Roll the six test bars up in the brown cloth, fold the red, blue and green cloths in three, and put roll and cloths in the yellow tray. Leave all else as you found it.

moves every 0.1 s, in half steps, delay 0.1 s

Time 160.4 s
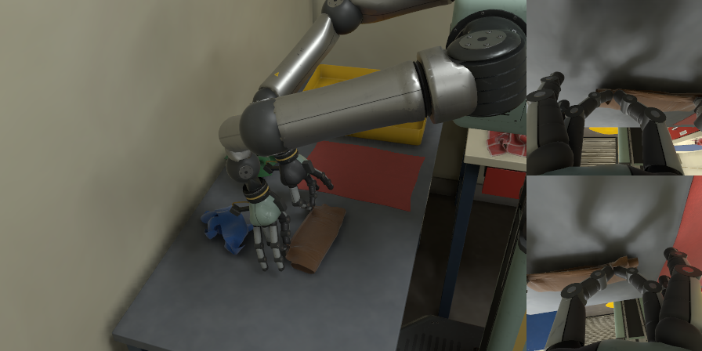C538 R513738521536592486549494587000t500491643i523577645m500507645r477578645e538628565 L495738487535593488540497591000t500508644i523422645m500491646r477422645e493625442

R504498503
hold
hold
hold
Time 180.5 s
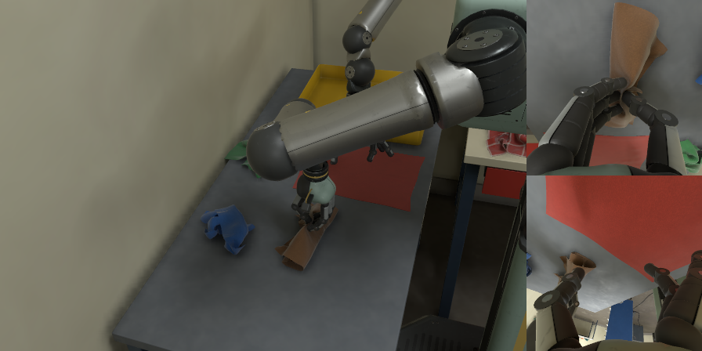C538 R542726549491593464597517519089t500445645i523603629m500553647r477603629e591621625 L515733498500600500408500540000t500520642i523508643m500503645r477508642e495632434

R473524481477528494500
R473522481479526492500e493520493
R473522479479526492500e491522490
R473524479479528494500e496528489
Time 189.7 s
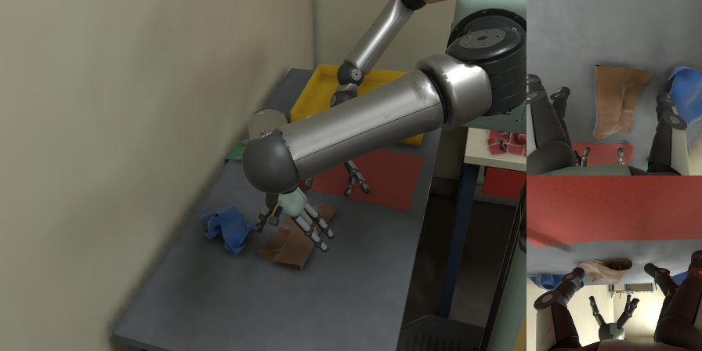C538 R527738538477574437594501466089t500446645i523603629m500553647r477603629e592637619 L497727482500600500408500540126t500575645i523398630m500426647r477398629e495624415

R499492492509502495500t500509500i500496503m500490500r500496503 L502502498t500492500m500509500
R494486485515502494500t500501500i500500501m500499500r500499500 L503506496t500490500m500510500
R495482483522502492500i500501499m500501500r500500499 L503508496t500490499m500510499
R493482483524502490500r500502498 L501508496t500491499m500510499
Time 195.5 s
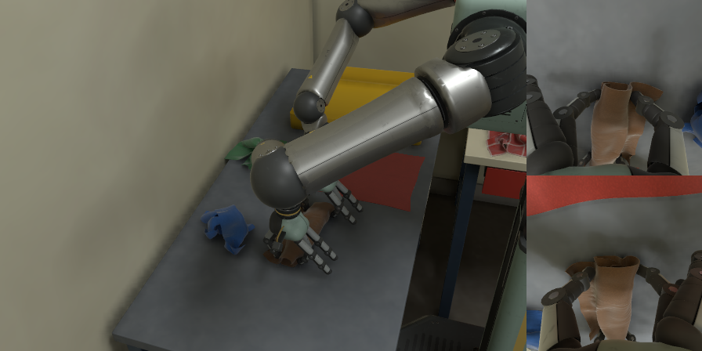C538 R520744523500600500592501461054t500464645i523603629m500535646r477598633e548637581 L498745481500600500408500540037t500531645i523397629m500477647r477397629e497634418

Rt500505500 Lt500495500m500505500
Rt500505500m500496500 Lt500495500m500505500
Rt500505500m500495500 Lt500495500m500505500
Rt500505500 Lt500495500m500505500
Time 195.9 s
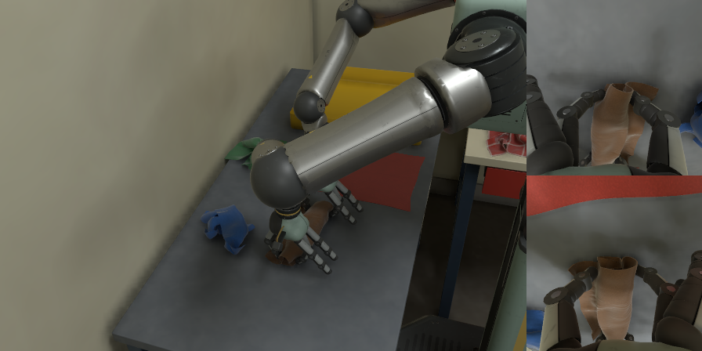C538 R520744523499600500592501461048t500467645i523603629m500532646r477598633e548637581 L498745481500600500408500540029t500527645i523397629m500481647r477397629e497634418

Rt500505500m500496500 Lt500495500m500506500
Rt500505500m500496500 Lt500495500m500506500
Rt500505500m500496500 Lt500494500m500506500
Rt500505500m500496500 Lt500494500m500507500
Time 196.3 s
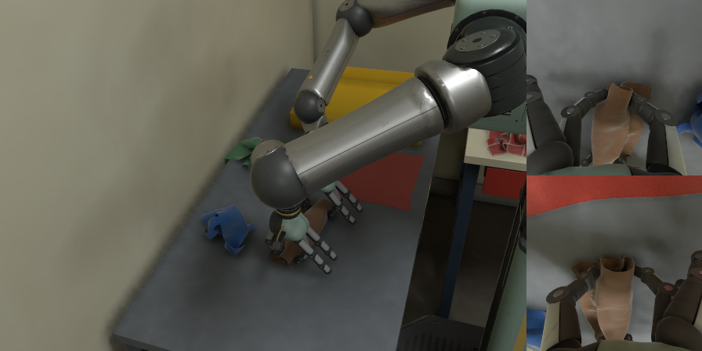C538 R519744523499600501592501461038t500471645i523603629m500527646r477598633e548637581 L498745481500600500408500540019t500522645i523397629m500486647r477397629e497633418

Rt500505500m500496500 Lt500494500m500507499
Rt500505500m500496500 Lt500494500m500508499
Rt500505500m500496500 L502502500t500494500m500508499
Rt500505500m500496500 Lt500493499m500507499
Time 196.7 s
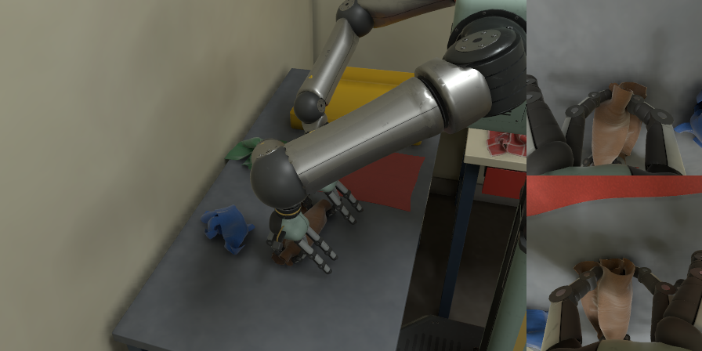C538 R519744523499600501592501461030t500476645i523603629m500524646r477598633e548637581 L498745481500600500408500540009t500518646i523397629m500491648r477397629e497633418

Rt500505500m500496500 Lt500496499m500508499
Rt500505500m500496500 Lt500499499m500508499
R504502501t500505500m500496500 Lt500488495i500502502m500518491r500502502
Rt500504500m500496500 Lt500476489i500506505m500533478r500505504
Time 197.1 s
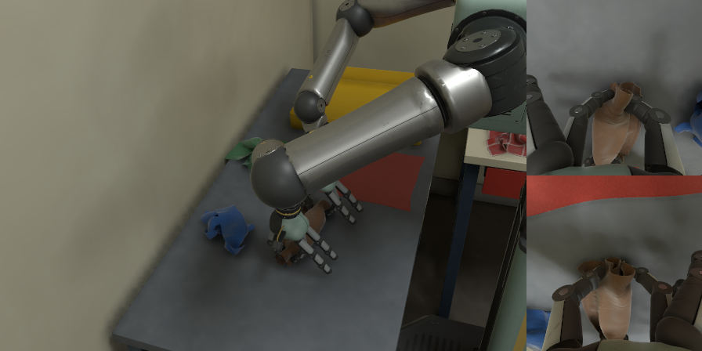C538 R520744523499600501592501461022t500480645i523603629m500520646r477598633e548637581 L498745481500600500408500540004t500517645i523397629m500495648r477397629e497633418

Rt500504500m500495500 Lt500467481m500543464r500506506
Rt500505500m500495500 Li500506505m500542465r500506505
Rm500495500 Lt500469482i500506505r500506505
Rt500504500m500495500 Li500506505r500508506
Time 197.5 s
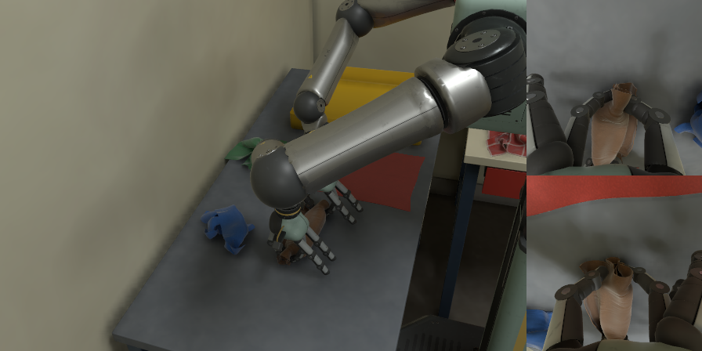C538 R519744523499600501592501461015t500483645i523603629m500517647r477598633e548637581 L498745481500600500408500540001t500514644i523404635m500495647r477405635e497634418

Rt500505500m500494500 Li500507505r500506504
Rm500494499
Rt500505500m500493499 Lr500503502
Rt500501500m500493499 Li500503502r500504503
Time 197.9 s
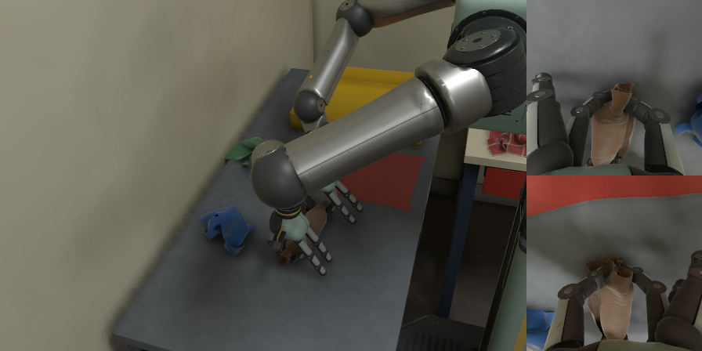C538 R519744523499600500592501461010t500486645i523603629m500513647r477598633e548637581 L498745481500600500408500539001t500514644i523411640m500495647r477411640e497634418

Li500503502r500504503
Rt500499500m500493499 Lr500502501
Rm500495499 Li500501500r500498499
Rt500511496i500498502m500483492r500503497
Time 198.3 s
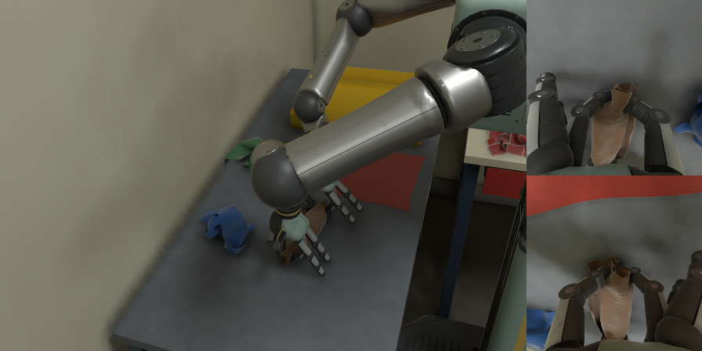C538 R520744523499600500592501461008t500485645i523603629m500511648r477598633e548637581 L498745481500600500408500539001t500514644i523414642m500495647r477415643e497634418

Rt500523489i500496504m500467480r500501499 Li500501500
Rt500531482i500494505m500457468r500498502 Li500504502
Ri500494505m500459469r500496503 Li500505503
Ri500494505r500495503 Li500505502
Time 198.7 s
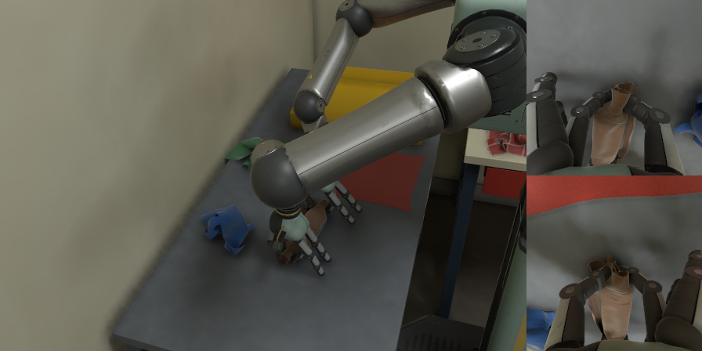C538 R519744523499600500592501461002t500488644i523597634m500508646r477595636e548637581 L498745481500600500408500540001t500514644i523417643m500495647r477413641e497634418

R504502501i500494505r500495503
Ri500493505r500494504 L504500499i500502501
Rr500493504 Li500502501
R502502500r500493504
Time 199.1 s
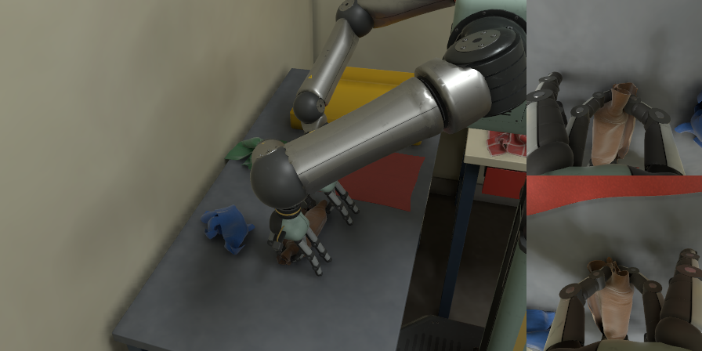C538 R519744523499600500592501461002t500488644i523591639m500508646r477589640e548637581 L499745481500600500408500540001t500514644i523420644m500495647r477412641e497634418

Ri500496502 L502500500
Ri500495503r500495503 L504500501
Ri500495503r500495502 Li500501500
R502502500i500495503
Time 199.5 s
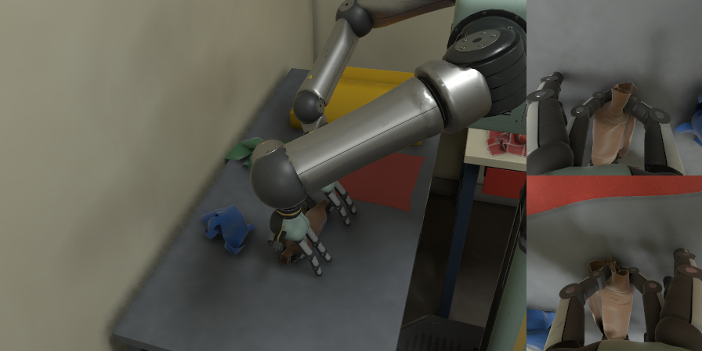C538 R519744523500600500592501461002t500488644i523585642m500508646r477581644e548637581 L499745481500600500408500539001t500514644i523422645m500495647r477412641e497634418

R500502500
Ri500498501r500498501 L504500501
hold
hold
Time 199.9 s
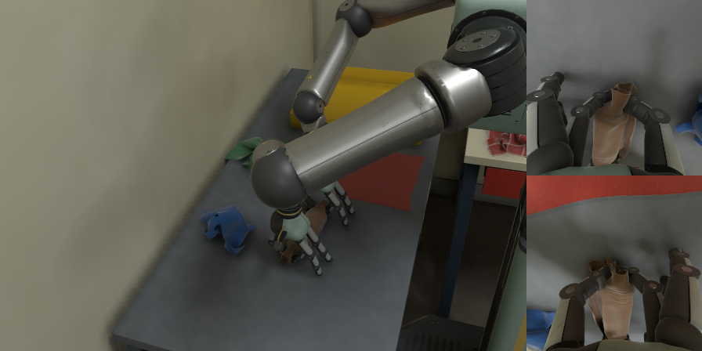C538 R519744523500600500592500461002t500488644i523582644m500508646r477578645e548637581 L499745481500600500408500539001t500514644i523423645m500495647r477412641e497634418

R500502500i500499500
L504500501
R500502500i500499500
Ri500498501
R500502500i500497501
R498502500 L504500501
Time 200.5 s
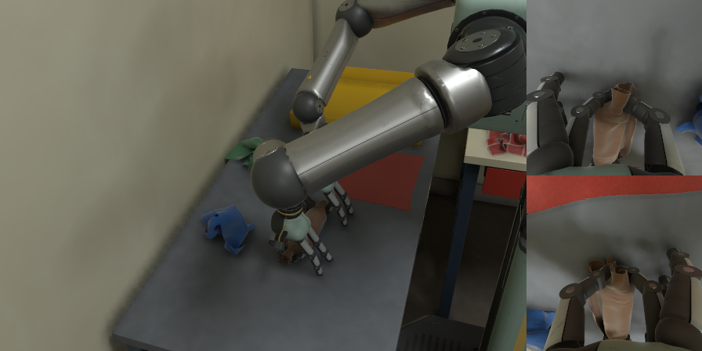C538 R519744523500600500592500461002t500488644i523579645m500508646r477577645e548637580 L499745481500600500408500539001t500514644i523423645m500495647r477412641e497634418

hold
hold
R500502500 L504500503
hold
hold
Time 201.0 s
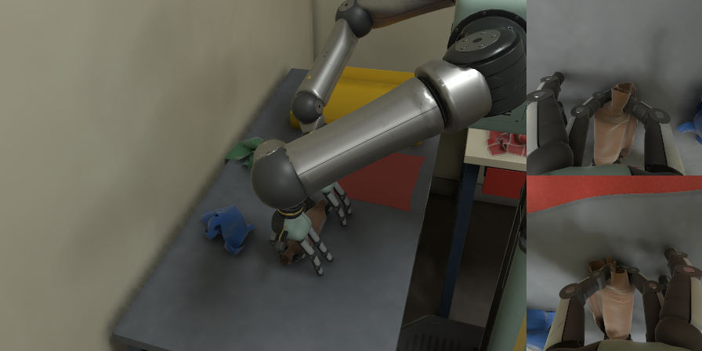C538 R518744523500600500592500461002t500488644i523577645m500508646r477577645e547637580 L500745481500600500408500539001t500514644i523423645m500495647r477412641e497634418

R498502500
hold
L504500501
hold
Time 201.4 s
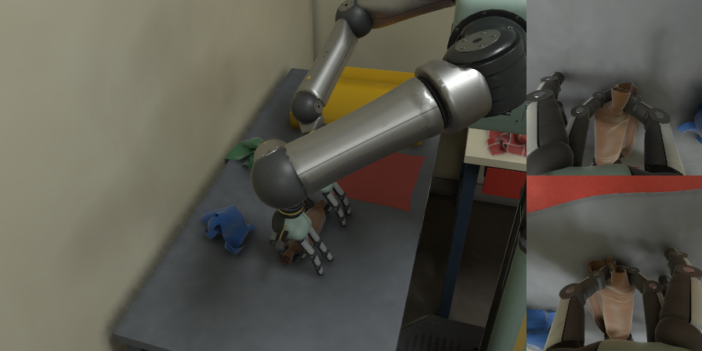C538 R518744522500600500592500461002t500488644i523577645m500508646r477577645e547637580 L500745481500600500408500539001t500514644i523423645m500495647r477412641e497634418

R500502500
hold
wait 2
R500498500 L504498503
R500494500 L504494501
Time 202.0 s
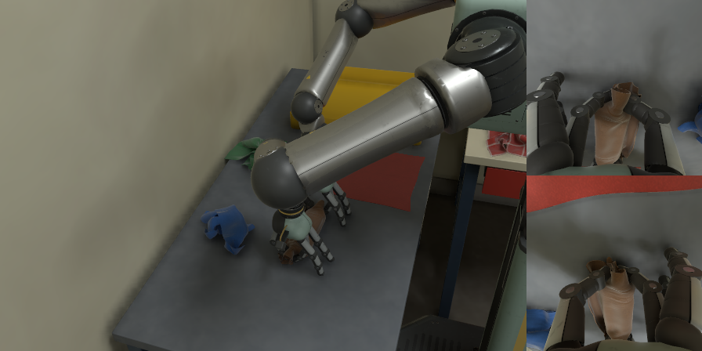C538 R518744522500600500592500461002t500488644i523577645m500508646r477577645e547637580 L500745481500600500408500539001t500514644i523423645m500495647r477412641e497634418

R500488500 L502488500
R502482500 L502482500
R504480501 L502480500
R504480501 L502480500
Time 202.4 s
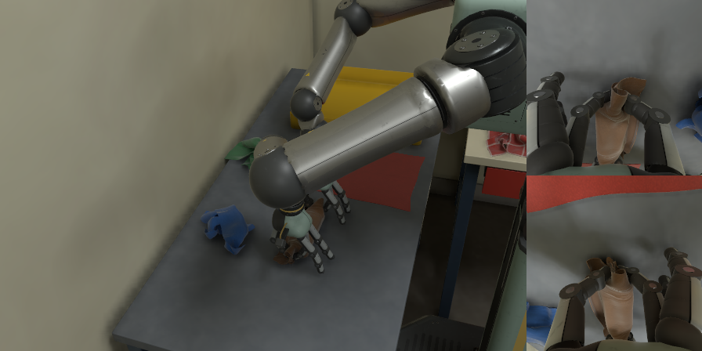C538 R518742523500600500592500461002t500488644i523577645m500508646r477577645e547636581 L500742481500600500408500540001t500514644i523423645m500495647r477412641e497633417

R502480500 L502480500
R502480500 L502480500
R502480500 L500480500e494484501
R504482501 L500480500
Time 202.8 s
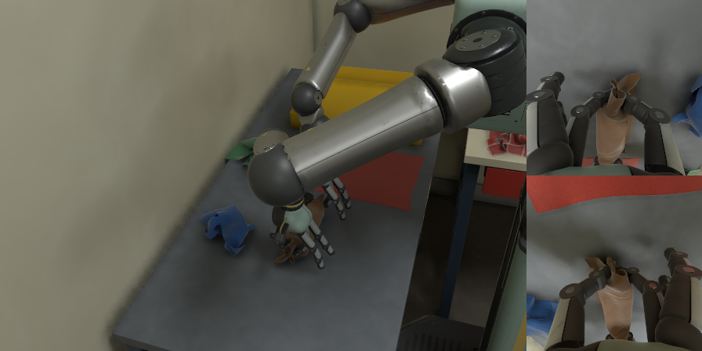C538 R518737522500600500592500461002t500488644i523577645m500508646r477577645e547634582 L500738481500600500408500540001t500514644i523423645m500495647r477412641e496630417

R504484501 L502482500
R502488502 L504488501
R502492502
hold
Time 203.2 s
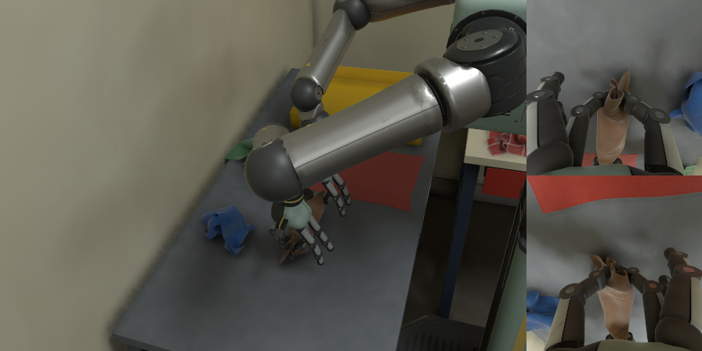C538 R518735523500600500592500461002t500488644i523577645m500508646r477577645e547632582 L500736481500600500408500539001t500514644i523423645m500495647r477412641e496629417

hold
hold
R507490497 L507488497
R511478494498500500500 L511476494
R518466491498500498500e495480505 L518466491
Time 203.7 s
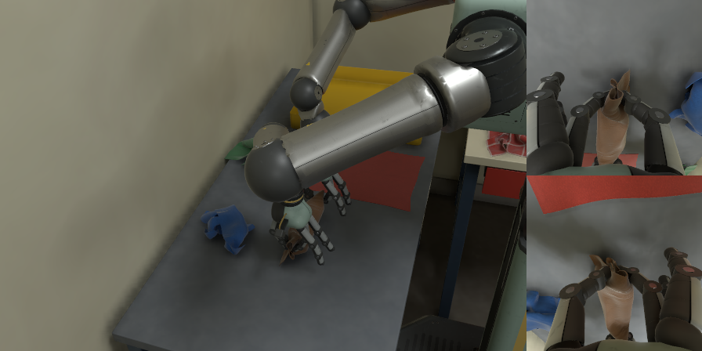C538 R519734522500600500592500461002t500488644i523577645m500508646r477577645e546632583 L501734481500600500408500540001t500514644i523423645m500495647r477412641e496628416

R522462488e488468500 L525462486498498498500
R530472479498498498500e483466491 L530470479499498496500
R535484471499498496500 L535484471499500496500
R536492470499500496500 L538492468499500496500
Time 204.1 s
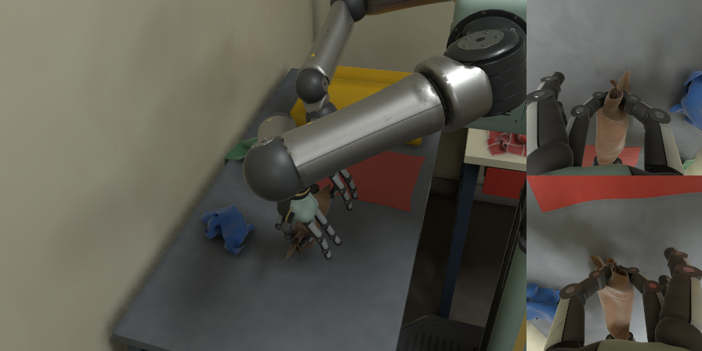C538 R523728519502600499592498461002t500488644i523578645m500508646r477577645e544626582 L506728477502600499408502539001t500514644i523423645m500495647r477412641e496625411

R538494466499500496500 L538496466499498496500
R538496468499498496500e489496480 L538496466499498496500
R538496470499498496500e484484475 L540496468
R531496475e489490482 L533496475498500498500
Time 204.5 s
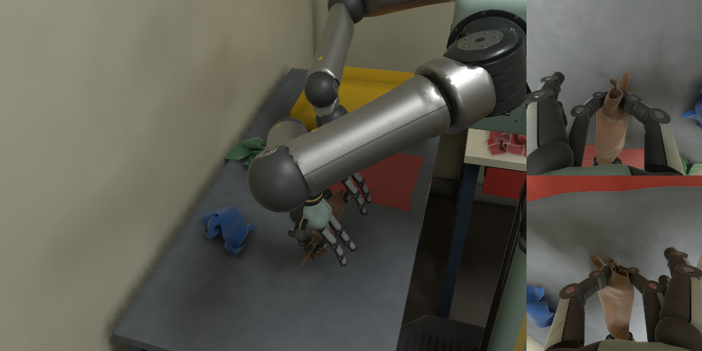C538 R531727511505600498592495462002t500488644i523578645m500508646r477577645e541626577 L514728470505600499408505538001t500514644i523423645m500495647r477412641e498625405

R523498482498500498500e494498487 L523498482
R512498492 L512498492498500498500
hold
L502496502
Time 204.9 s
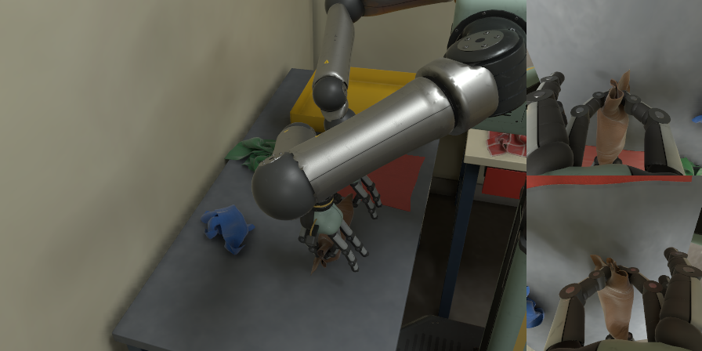C538 R534727508506600498592493462002t500488644i523578645m500508646r477577645e541625575 L517728466507600498408507538001t500514644i523423645m500495647r477412641e499626403

hold
hold
hold
R504498501
hold
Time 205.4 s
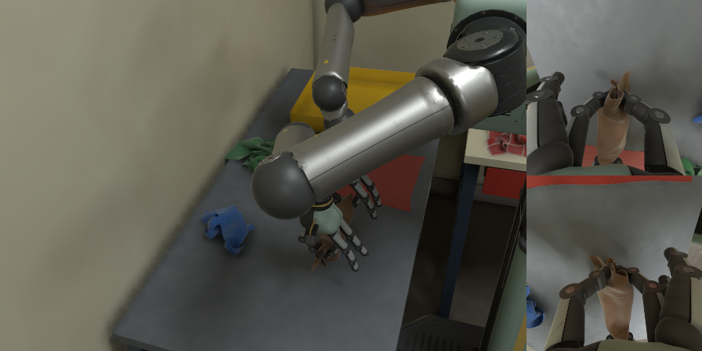C538 R534727508506600498592493462002t500488644i523578645m500508646r477577645e541625575 L517728466507600498408507538001t500514644i523423645m500495647r477412641e499625403

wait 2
R509498493 L509498493
R516498487498498500500 L517498485500498500500
R524496476498498498500 L526498476498498498500
R532496469 L533498471
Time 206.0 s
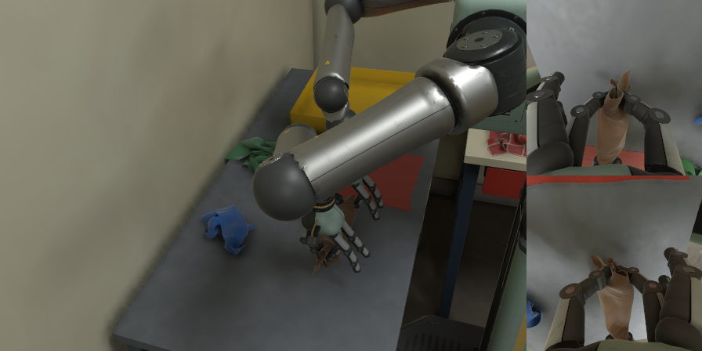C538 R536727506507600497593493463002t500488644i523577645m500508646r477577645e540626574 L519728464507600498407507537001t500514644i523423645m500495647r477412641e500626400

R534498467498500498500 L534498467498500498500
R534498469499498496500 L534498467499498496500
R532498469499498496500 L534498467
R532498469e489494470 L534498467498498498500
